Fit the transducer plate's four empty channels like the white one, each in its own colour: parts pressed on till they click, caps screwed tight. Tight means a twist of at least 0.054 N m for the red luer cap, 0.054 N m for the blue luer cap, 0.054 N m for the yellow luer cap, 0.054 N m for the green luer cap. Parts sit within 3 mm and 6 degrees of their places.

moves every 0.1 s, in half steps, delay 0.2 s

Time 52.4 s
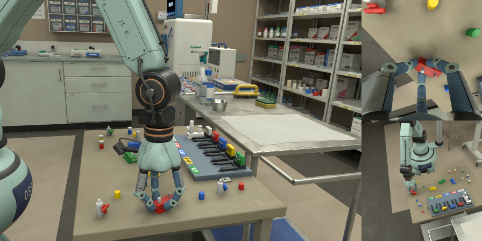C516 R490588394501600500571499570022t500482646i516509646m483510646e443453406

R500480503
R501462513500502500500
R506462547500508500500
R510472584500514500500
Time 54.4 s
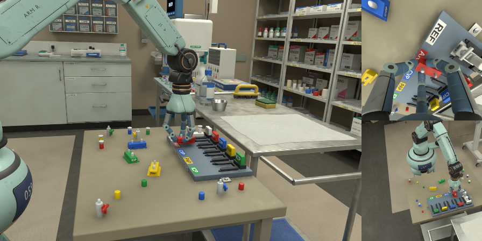C516 R502582483501600500596499527022t500482646i516509646m483510646e444463448

R500500497503500500500
R500500497
hold
hold
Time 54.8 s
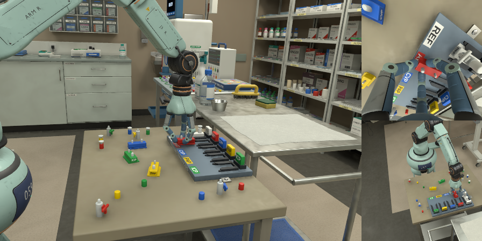C516 R502583483501600501596499526022t500482646i516509647m483510646e445464449

R500504500501502499500
R500506500503506497500
R500506500
R500504500t500503499i494497498m507497497
Rt500501499i498499499m502499499
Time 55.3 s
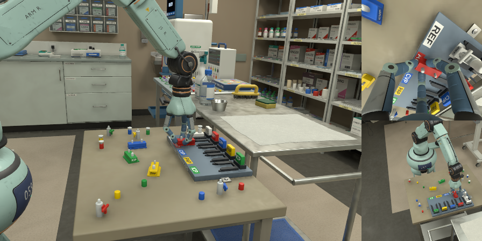C516 R502584483502600502597498524022t500482646i516509647m483510646e445464448

Rt500499500i501501500m499501500
Rt500497500i503502500m497502500
Rt500495500i504503500m496502500
Rt500494500i504503500m496502500
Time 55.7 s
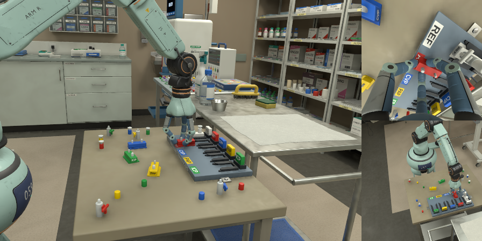C516 R502584483502600502597498524024t500481646i517510647m482510647e445464448

Ri503502500m498501500
hold
R503500500500500497500
R507496502502498490500
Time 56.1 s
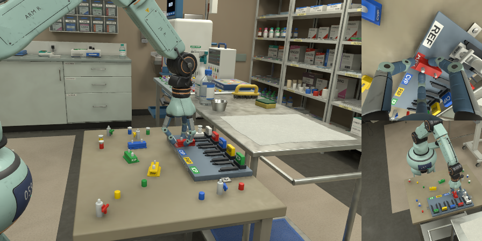C516 R502584483502600502597498524034t500475646i522513647m478513647e445464448

R513494502502494482500
R518492502505496473500
R522494506507500469500
R528494509506500475500
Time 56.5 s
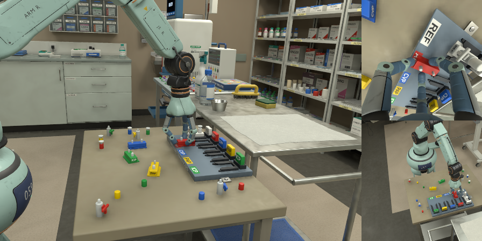C516 R504584484509600503596490526035t500475646i522513647m478513647e444462448

R532496511505498485500
R536498510503500492500
R534500510
R527500508500500500500
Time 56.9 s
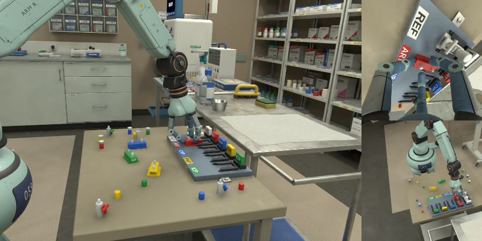C516 R510582485526596507593473526035t500475646i522513647m478513647e442460448

R518500505
R510500502
hold
hold
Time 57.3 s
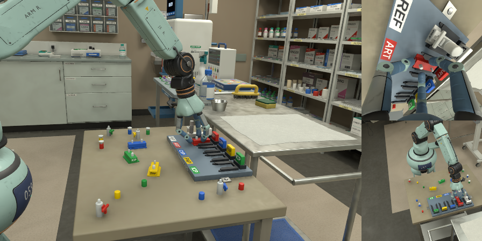C516 R516582487527596508593472525035t500475646i522513647m478513647e445463449

R503478500
R496458501500504500500t500497500i503501500m497502500
R463452499504522507500t500496500
R426460498507544516500t500497500
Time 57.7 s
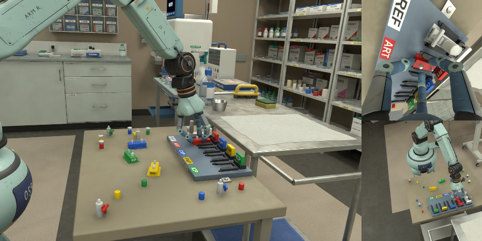C516 R517581487527596508592472525036t500474646i522513647m478513647e444463448

R398474497509560522500i501501500
R383490498506568524500
R378500496504570524500
R377504498504570524500
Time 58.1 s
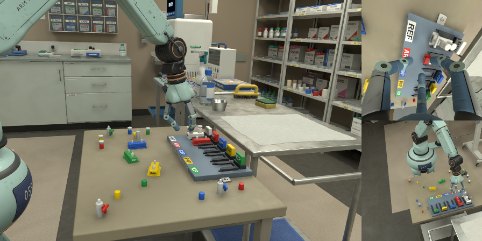C516 R503572487520598506598480496042t500471646i525514647m475514647e436454446

R388510498501566521500
R404520497498560518500
R443530498498536513500
R479534501
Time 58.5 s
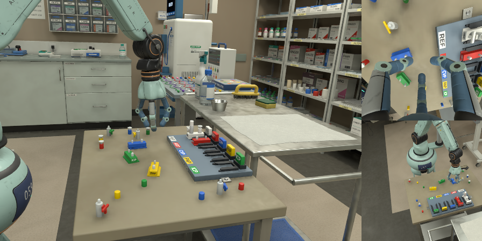C516 R477573486506600501585495448042t500471646i525515647m475515647e427448446

R497524500
hold
R500502500500500500500
R500500500
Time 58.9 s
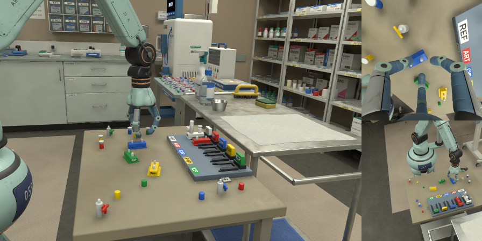C516 R470579486501600500576499435042t500471646i525515647m475515647e428449448

hold
hold
hold
R500518500
R501536501
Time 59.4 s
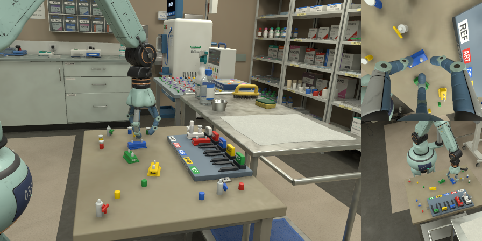C516 R470579486501600500576499435042t500471646i525515647m475515647e428450448

R501540501
R500534500
R499522499
R500512500
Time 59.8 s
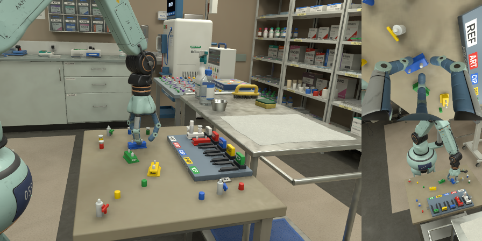C516 R470586486501600500576499435042t500471646i525515647m475515647e431453451

hold
hold
Rt500504500i495497500m504497500
hold
Rt500504500i495497500m504497500
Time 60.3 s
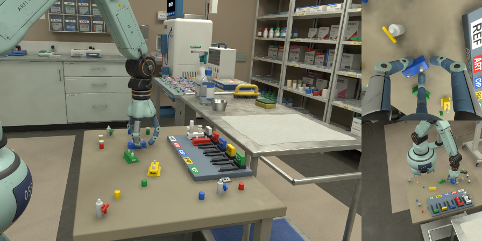C516 R470588486501600500576499435042t500471646i525515647m475515647e433455452

Rt500504500i495497500m505498500
Rt500504500i495497500m505498500
Rt500504500i495497500m505498500
Rt500504500i495497499m504497500
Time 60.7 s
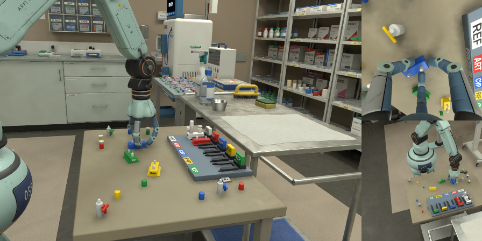C516 R470588486501600500576499435031t500476646i519511647m480511647e433454452

Rt500502500i499499499m502498500
Rt500503499i495497498m504497498
Rt500506497i491495495m509495495
Rt500507496i489494494m510494494
Rt500507497i490494495m509495495
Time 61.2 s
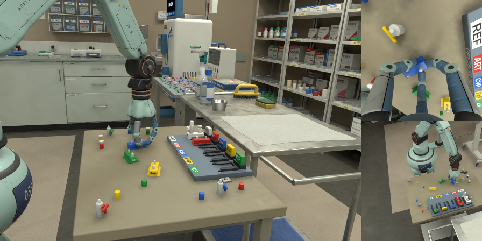C516 R470588486501600500576499435024t500479647i516509647m483510647e433454452

Ri491495496
hold
Rm509495496
R501498499
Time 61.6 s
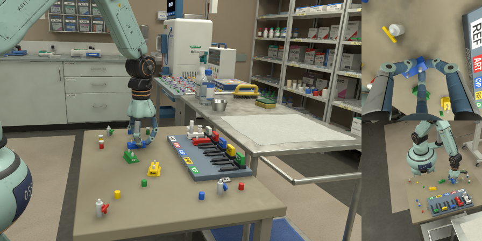C516 R470588486501600500576499435021t500479646i515508646m484509646e433455452

R501482499500498500500t500508497m509494496
R504466499500490500500i490494495m509494495
R513466493500462500500
R524474488499432501500
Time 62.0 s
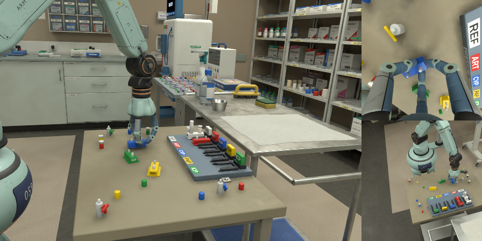C516 R470585486501600500577499436021t500480646i515508646m484509646e432454451

R532484484499416501500
R536494483500410500500
R539498483500408500500
R539500483499408499500
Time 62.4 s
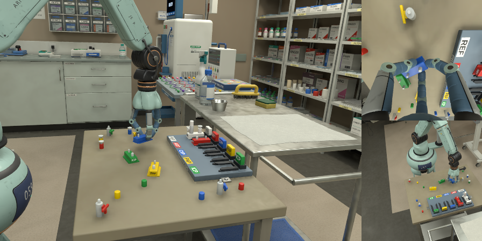C516 R475580483501600500598499481021t500480646i515508646m485509646e431452448

R539500483499410499500
R537500481500410500500
R539500480500408500500
R539500480499408499500
